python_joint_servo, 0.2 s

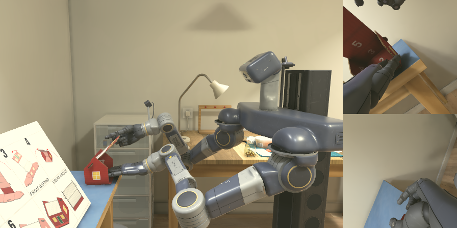R joints 51 59 -49 117 22 -80 139, 583 -258 970, 87 48 -8, 41 -82 -39, 18, tips 15 23 125, 16 69 125, 6 43 74, -10 40 66, -22 39 60. L joints -10 70 -74 82 8 -81 72, 546 -169 781, 42 -9 -90, -88 20 -43, 21, tips 57 -103 74, 26 -135 105, 5 -145 111, -18 -143 99, -40 -123 85. Torso joints 340. Base. Camera 563 859 1231, -20 -97 -15, -98 21 0
right.servo_j([0.895, 1.027, -0.857, 2.045, 0.378, -1.399, 2.434])
right.gripper.move(0.018)
right.move_thumb(0.015, 0.023, 0.125)
right.move_index(0.016, 0.069, 0.125)
right.move_middle(0.006, 0.043, 0.074)
right.move_ring(-0.010, 0.040, 0.066)
right.move_little(-0.022, 0.039, 0.060)
left.servo_j([-0.171, 1.222, -1.299, 1.424, 0.136, -1.417, 1.255])
left.gripper.move(0.021)
left.move_thumb(0.057, -0.103, 0.074)
left.move_index(0.026, -0.135, 0.105)
left.move_middle(0.005, -0.145, 0.111)
left.move_ring(-0.018, -0.143, 0.099)
left.move_little(-0.040, -0.123, 0.085)
torso.move(0.340)
base.move(0.000, 0.000, 0.000)

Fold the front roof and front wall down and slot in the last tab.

right.servo_j([0.895, 1.026, -0.858, 2.047, 0.378, -1.400, 2.434])
right.gripper.move(0.017)
right.move_thumb(0.014, 0.023, 0.125)
right.move_index(0.015, 0.069, 0.125)
right.move_middle(0.006, 0.043, 0.075)
right.move_ring(-0.009, 0.040, 0.066)
right.move_little(-0.021, 0.039, 0.059)
left.servo_j([-0.169, 1.227, -1.285, 1.426, 0.161, -1.422, 1.241])
left.gripper.move(0.020)
left.move_thumb(0.056, -0.104, 0.074)
left.move_index(0.026, -0.137, 0.104)
left.move_middle(0.005, -0.143, 0.112)
left.move_ring(-0.018, -0.144, 0.098)
left.move_little(-0.040, -0.123, 0.086)
